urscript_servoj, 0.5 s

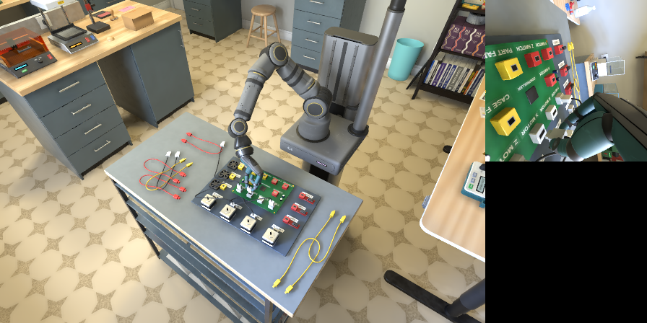R joints 74 42 67 110 17 37 -134, 505 -11 920, 54 6 -84, -4 100 4, 6, tips 14 26 105, 13 52 105, 5 38 54. Torso joints 510. Base. Camera 1006 405 1758, -51 -45 -73, -62 78 -5
servoj([1.2916, 0.7336, 1.1658, 1.9270, 0.2954, 0.6508, -2.3456])
rq_move(235)
set_thumb([0.014, 0.026, 0.105])
set_index([0.013, 0.052, 0.105])
set_middle([0.005, 0.038, 0.054])
set_torso([0.510])
set_base([0.000, 0.000, 0.0000])

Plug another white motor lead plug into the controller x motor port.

servoj([1.2797, 0.7554, 1.1477, 1.9327, 0.2870, 0.6277, -2.3536])
rq_move(255)
set_thumb([0.014, 0.033, 0.103])
set_index([0.014, 0.045, 0.103])
